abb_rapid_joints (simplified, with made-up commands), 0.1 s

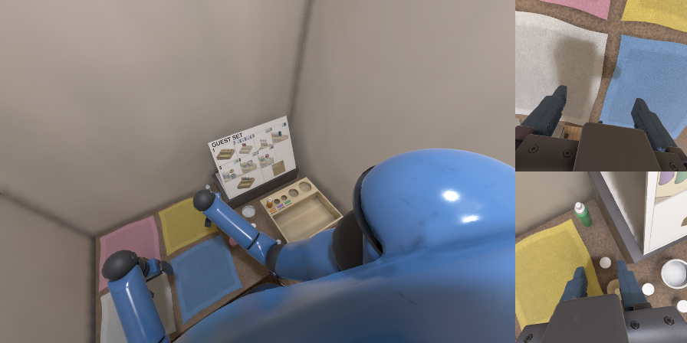R joints -26 12 97 -19 -86 39, 565 -60 158, 48 -14 -87, -26 -96 0, 44. L joints 4 -8 119 0 -111 -4, 377 237 127, 0 0 -100, 1 -100 0, 94. Torso joints 790. Base. Camera 97 -37 891, 55 -31 -77, -49 -87 0
T_ROB_R: MoveAbsJ [-26.1,11.5,97.1,-19.5,-85.7,38.8], v10, fine, tool0;
T_ROB_R: g_MoveTo 43.9;
T_ROB_L: MoveAbsJ [3.9,-7.7,118.9,-0.2,-111.1,-3.5], v10, fine, tool0;
T_ROB_L: g_MoveTo 94.0;
Set_torso [790.0];
Set_base [0.0,0.0,0.0];

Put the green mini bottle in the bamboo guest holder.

T_ROB_R: MoveAbsJ [-24.3,17.0,86.9,-18.7,-80.3,38.7], v500, fine, tool0;
